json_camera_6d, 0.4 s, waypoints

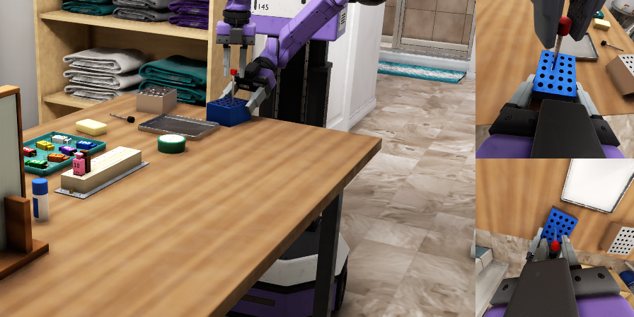R -9 -217 1790, -5 94 33, -100 -4 -1, 28. L -3 -141 1849, -52 71 -48, -81 -23 54, 75. Camera 524, 5 -94 -33
{"right": {"position": [-0.009, -0.217, 1.790], "rotation": [-0.004, 0.331, -0.944, -0.999, -0.045, -0.012], "gripper": 0.028}, "left": {"position": [-0.003, -0.141, 1.849], "rotation": [-0.266, -0.671, -0.693, -0.813, -0.230, 0.535], "gripper": 0.075}}

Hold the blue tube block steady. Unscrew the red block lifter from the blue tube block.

{"right": {"position": [-0.009, -0.215, 1.791], "rotation": [-0.789, 0.167, -0.591, -0.612, -0.291, 0.735], "gripper": 0.028}, "left": {"position": [-0.003, -0.141, 1.850], "rotation": [-0.268, -0.671, -0.691, -0.812, -0.228, 0.537], "gripper": 0.065}}
